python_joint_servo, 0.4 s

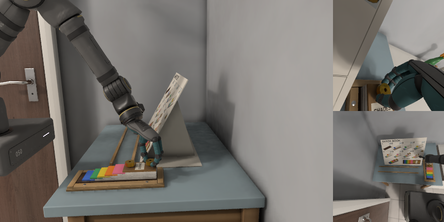R joints 3 35 11 115 93 -33 -55, 506 -15 835, 0 0 -100, 74 -67 0, 18, tips 13 23 104, 20 54 105, 5 54 106. Torso joints 558. Base. Camera 533 -649 1101, 3 98 -20, 100 -4 -3
arm.servo_j([0.052, 0.619, 0.199, 2.006, 1.625, -0.572, -0.960])
arm.gripper.move(0.018)
arm.move_thumb(0.013, 0.023, 0.104)
arm.move_index(0.020, 0.054, 0.105)
arm.move_middle(0.005, 0.054, 0.106)
torso.move(0.558)
base.move(0.000, 0.000, 0.000)

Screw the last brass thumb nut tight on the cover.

arm.servo_j([0.252, 0.576, 0.259, 2.100, 0.936, -0.286, -0.846])
arm.gripper.move(0.022)
arm.move_thumb(0.013, 0.021, 0.105)
arm.move_index(0.020, 0.057, 0.105)
arm.move_middle(0.005, 0.056, 0.106)
torso.move(0.557)
